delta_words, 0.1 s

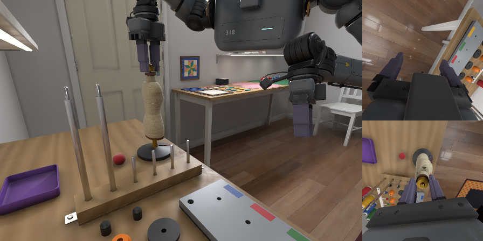R -92 19 568, 0 100 0, 59 0 80, 33. L 304 175 435, -3 93 -36, -62 -30 -73, 94. Base. Camera 297, 0 31 95, 100 2 0

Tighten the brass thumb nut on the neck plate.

R up 1 ccw 26 L right 0
